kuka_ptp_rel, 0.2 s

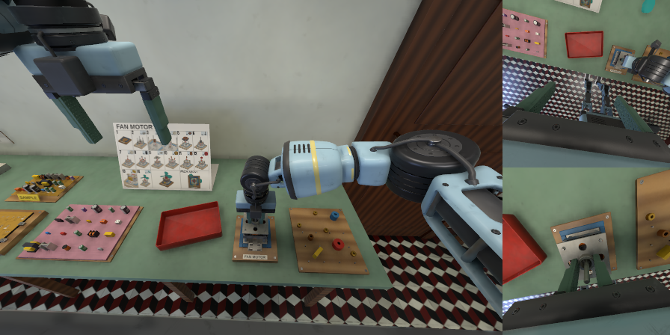R joints 108 10 -109 92 -89 71 -99, 441 -2 110, 0 -1 -100, 0 -100 1, 27. L joints 130 44 -74 108 118 -115 72, 377 212 463, 0 0 -100, 0 -100 0, 110. Torso joints 479. Base. Head 2 42. Camera 145 3 607, 74 3 -67, 3 -100 0

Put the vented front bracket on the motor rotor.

R: PTP_REL {A1 -0.23, A2 -0.04, A3 -0.13, A4 -0.06, A5 -0.22, A6 -0.16, A7 0.06}
R: GRIP(21.2)
